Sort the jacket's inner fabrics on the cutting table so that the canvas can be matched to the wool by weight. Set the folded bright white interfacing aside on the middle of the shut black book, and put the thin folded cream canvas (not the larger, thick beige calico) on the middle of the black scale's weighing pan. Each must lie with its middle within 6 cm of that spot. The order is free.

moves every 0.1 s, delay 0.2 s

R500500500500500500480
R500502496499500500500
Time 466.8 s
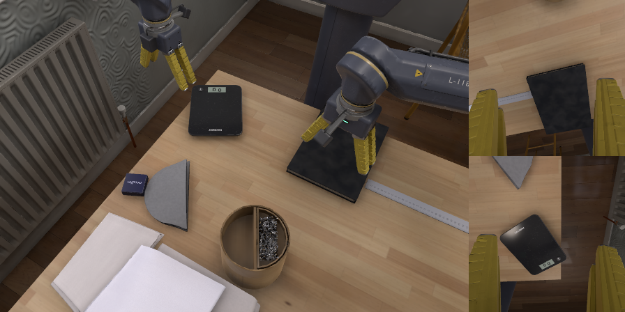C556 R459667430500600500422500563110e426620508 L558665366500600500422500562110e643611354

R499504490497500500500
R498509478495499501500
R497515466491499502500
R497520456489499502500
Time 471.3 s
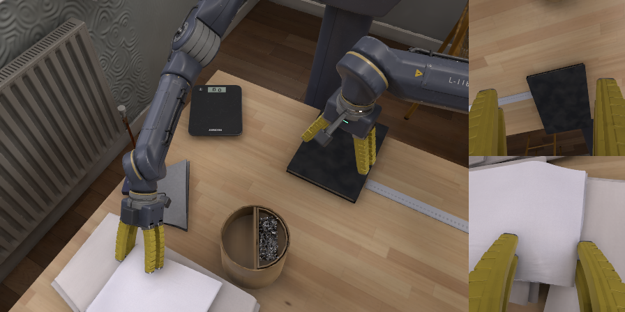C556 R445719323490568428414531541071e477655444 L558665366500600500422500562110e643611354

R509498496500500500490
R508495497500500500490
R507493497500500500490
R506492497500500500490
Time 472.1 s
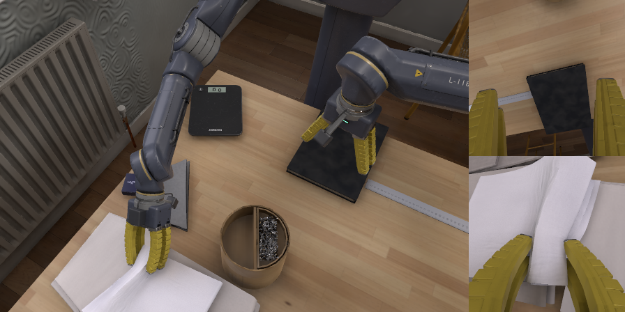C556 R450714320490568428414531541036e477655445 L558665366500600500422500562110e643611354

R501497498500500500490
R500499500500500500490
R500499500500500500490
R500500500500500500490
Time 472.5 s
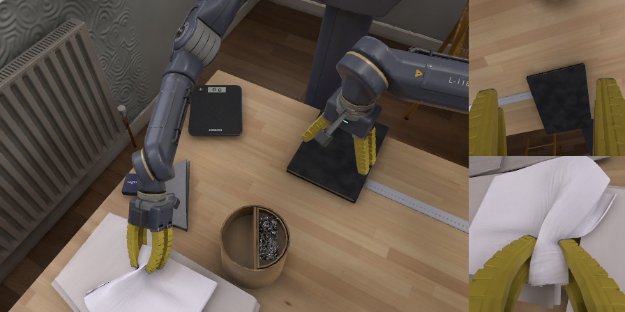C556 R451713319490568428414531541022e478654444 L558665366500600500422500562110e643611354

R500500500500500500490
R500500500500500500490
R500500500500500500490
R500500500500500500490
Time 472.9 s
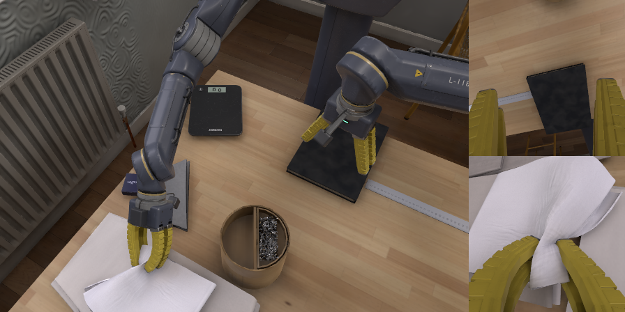C556 R451713319490568428414531541017e477655444 L558665366500600500422500562110e643611354

hold
hold
hold
R500495500 L502500499
R501488499 L504500498500499500500
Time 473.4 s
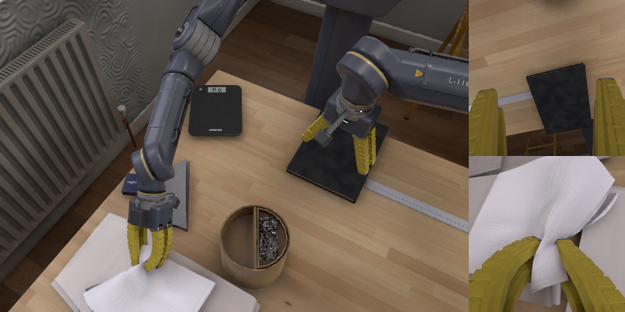C556 R451712319490568427414531541015e477655444 L558665366500600500422500562110e643611354

R502476498 L508500496500498500500
R504466497e486491504 L512500494500497500500
R505456498 L518500491500496500500
R506452499501500500492 L521500490500496500500
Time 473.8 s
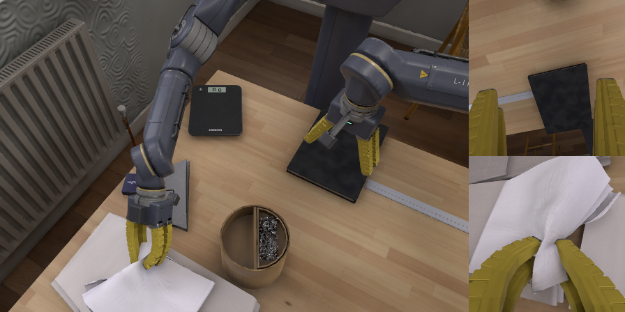C556 R452706319490568427414531541013e475654445 L560665365500600500421500561110e645611354

R508451502502499500492 L525500488500495500500
R512452506504499499492 L527500487500495500500
R515454512505499499500 L528500486500494500500
R517456517507498499500 L527500486500494500500e526502506
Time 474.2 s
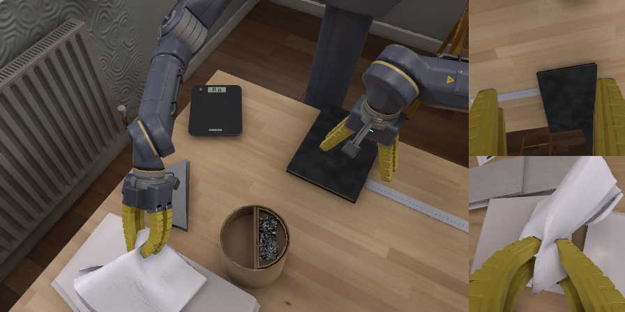C556 R455686319490569429414530541013e469649447 L569665361500600500417500555110e654610355

R519459520508497499500e485481503 L525500487500495499500
R521462523509497499500 L523500489500495499500
R520465522509498499500 L519500491500496500500
R517470519508498498500 L515500493500497500500
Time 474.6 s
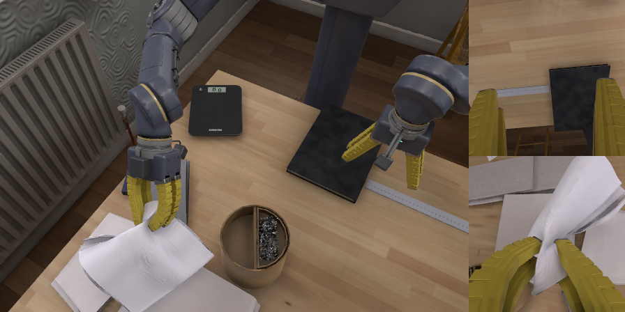C556 R463668327493576435413527542012e463643449 L580665355500600500413500549110e665611357

R513479513506498498500 L510500495
R508487509504499499500 L505500497500499500500
R504494504
L501500499
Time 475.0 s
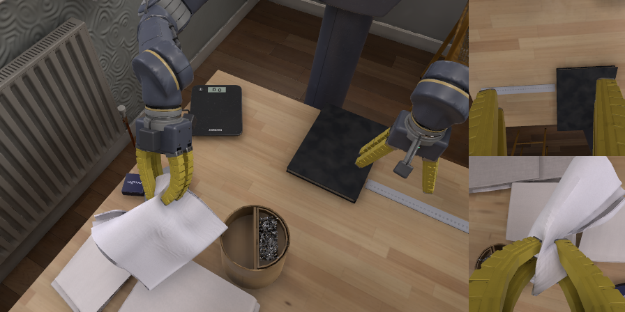C556 R469656334495582442413525542012e459636449 L586665352500600500411500546110e672610359

hold
hold
hold
hold
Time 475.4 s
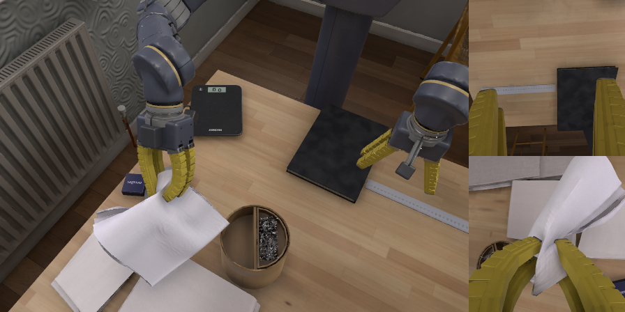C556 R470655334495582443413524542012e459635449 L586665352500600500411500545110e672610360

hold
hold
hold
R504499505500498500500
R509498512500496500500
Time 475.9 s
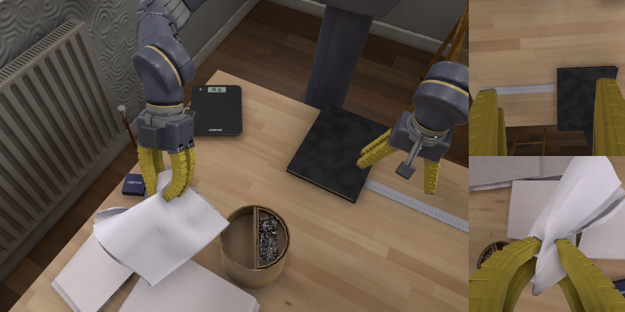C556 R470655334495582443413524542012e459635449 L586665352500600500411500545110e672610359

R516497523500493500500
R522496532500490500500
R528494539500487500500
R531493543500485500500
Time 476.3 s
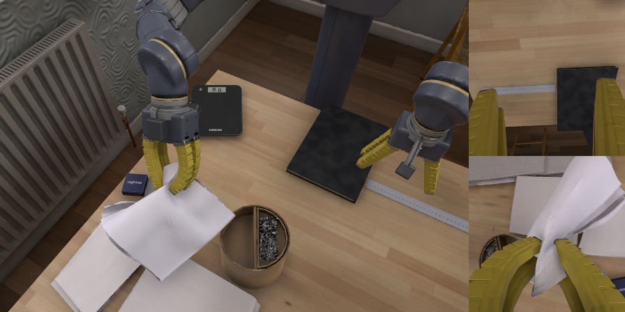C556 R473655339498582443410524537012e457636452 L586665352500600500411500545110e672610360

R533494544501485500500
R533494544501485500500
R535495543501485499500
R536496543501485499500
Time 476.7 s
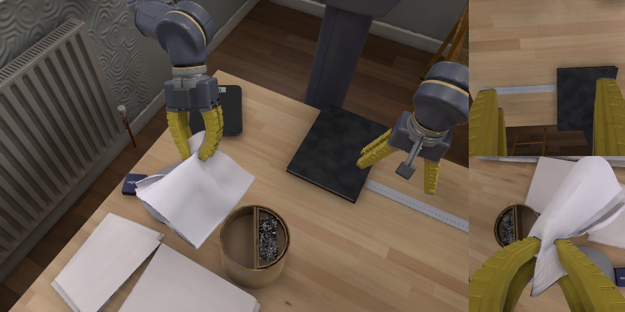C556 R486652357508581442405524519012e449639463 L586665352500600500411499545110e672610359

R538498541500484500500e493504514
R540500539500484500500e497506510
R541502537500484500500e499506506
R543504536501484500500e501505503
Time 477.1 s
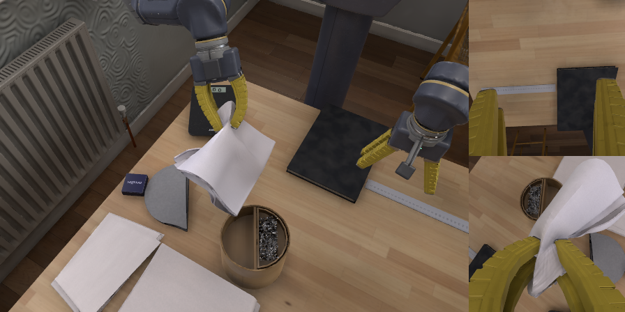C556 R501650374520581445403523499012e444640470 L586665352500600500411499545110e672610360

R545506534501485500500e504507499
R546507532500485500500e507509496
R547508530500485500500e509510493
R547510529500485499500e512511490
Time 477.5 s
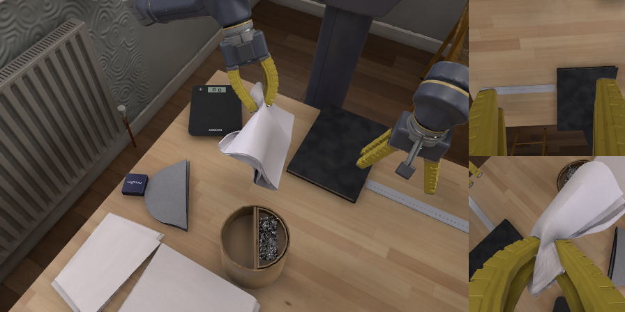C556 R519652389531581451405523478012e445642472 L586665352500600500411500545110e672610359

R547511527500485499500e515513487
R547511527500485500500e517513485
R547510527500485500500e520513483
R547510528500485500500e522513482
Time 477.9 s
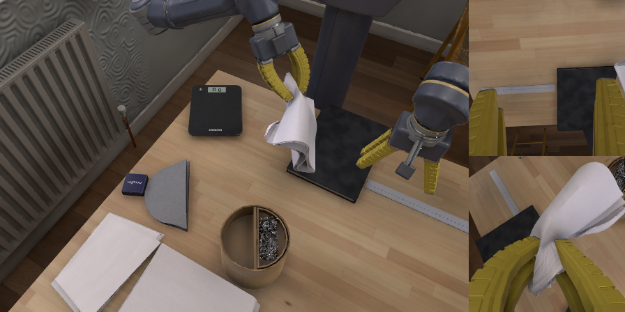C556 R538656401541581457412523459011e450647468 L586665352500600500411500545110e672610359

R547511528500485500500e524513481
R547511528500485500500e527513480
R547511527500486500500e529514479
R546510528500486500500e532514479
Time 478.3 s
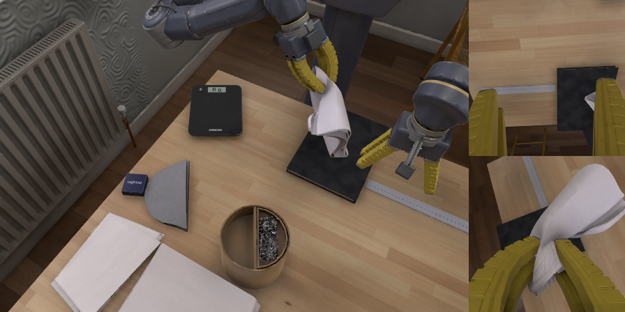C556 R558660413549581467422522441011e459653461 L586665352500600500411500545110e672610359

R546511528500485500500e534514480
R546511527500485500500e537515481
R546511527499485500500e539516482
R544514525499486500500e539518487
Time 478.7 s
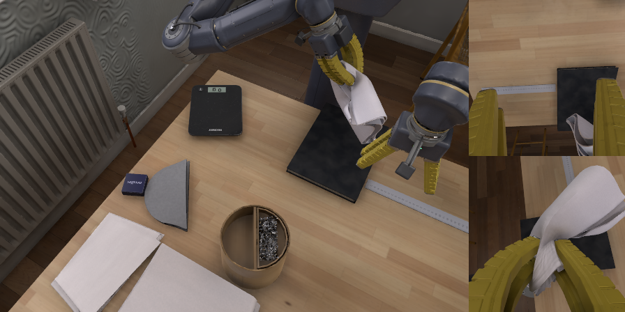C556 R578665425554581477436522426011e472659452 L586665352500600500411500545110e672610359

R528525514500487500500e526525504
R510534499500489500500e510531522
R489536486500494500500e493529533
R476534478500498500500
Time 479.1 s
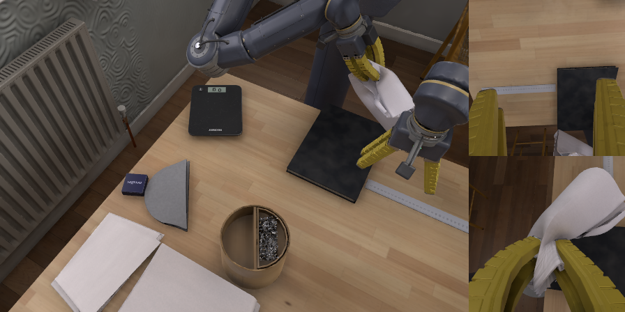C556 R595672434557581488453521414011e487667447 L586665352500600500411500545110e672610359

R470532475
R469531474
R470530474e488512527
R471530475
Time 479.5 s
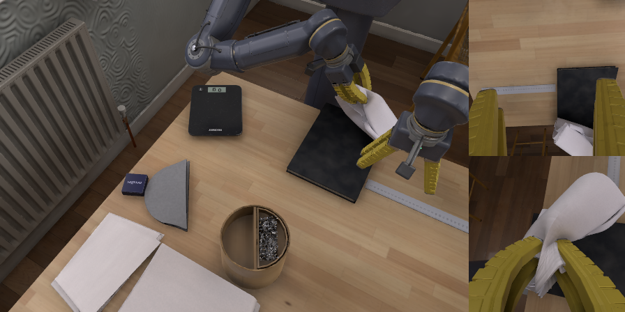C556 R588687426558581492458522412011e482676461 L586665352500600500411500545110e672610360

R475527479
R478522482
R481520484
R482519484
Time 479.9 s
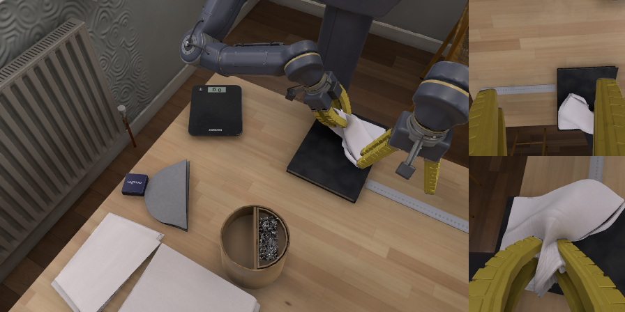C556 R576699416558581492458522412011e477680471 L586665352500600500411500545110e672610360

R485515487
R489510491499500500532e501504506
R495506495
hold
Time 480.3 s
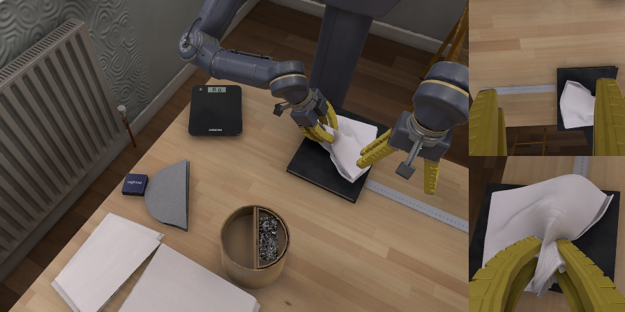C556 R568707410558581492458521412011e475681474 L586665352500600500411500545110e672610359

hold
R500499500
hold
R499500500500500500519
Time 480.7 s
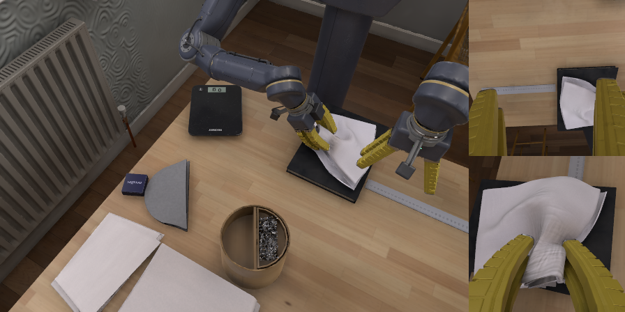C556 R567708408558581491458521412042e476682475 L586665352500600500411500545110e672610359

R497500496
R494500492500500500540
R493499489500500500540
R493500489
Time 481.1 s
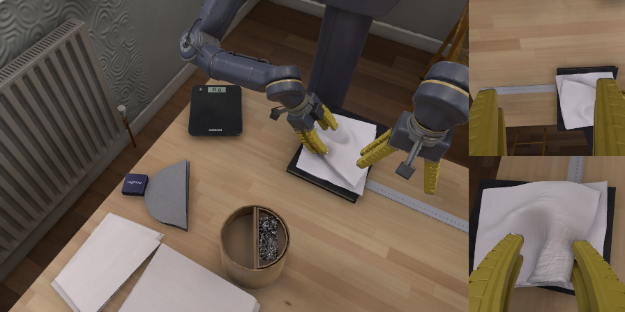C556 R566708408558581491458521412065e476682475 L586665352500600500411500545110e672610359

R494500488
R495500489
R496500493
R498500497
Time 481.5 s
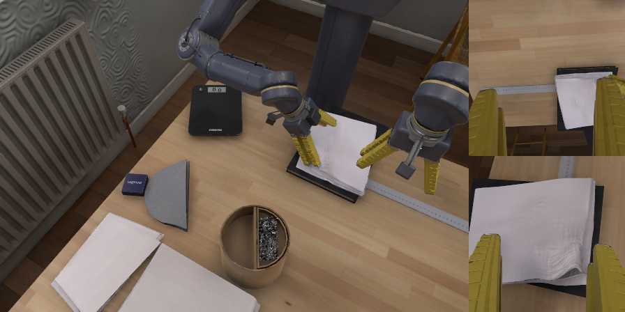C556 R563708404558581491458521412105e475680473 L586665352500600500411500545110e672610359

hold
hold
R499494499
R498486497
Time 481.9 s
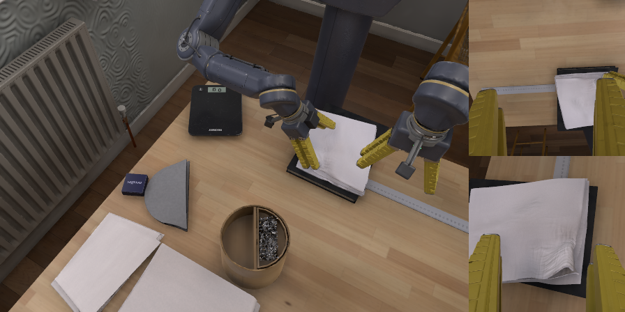C556 R562708401558581491458521412106e475680472 L586665352500600500411500545110e672610359

R496472492e494485485
R493462489500501500469e490478481
R482460485500505501500e484474485
R469467483500509501500
